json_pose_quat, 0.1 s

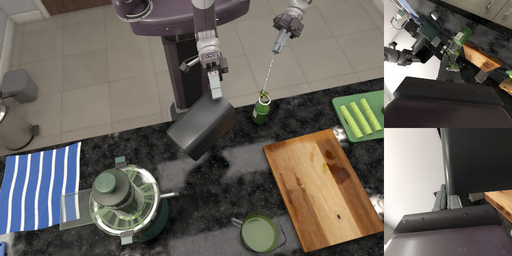R 472 10 321, 99 -7 -10, -9 15 -98, 7. L 236 296 187, 69 -62 -39, 41 76 -50, 3. Camera 910 -104 1006, -46 3 -89, 19 98 -7
{"right": {"position": [0.472, 0.010, 0.321], "rotation": [0.492, -0.464, 0.579, -0.455], "gripper": 0.007}, "left": {"position": [0.236, 0.296, 0.187], "rotation": [0.440, 0.066, 0.830, -0.337], "gripper": 0.003}}

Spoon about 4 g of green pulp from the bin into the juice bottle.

{"right": {"position": [0.472, 0.010, 0.322], "rotation": [0.492, -0.464, 0.577, -0.457], "gripper": 0.000}, "left": {"position": [0.236, 0.294, 0.189], "rotation": [0.432, 0.053, 0.832, -0.344], "gripper": 0.000}}
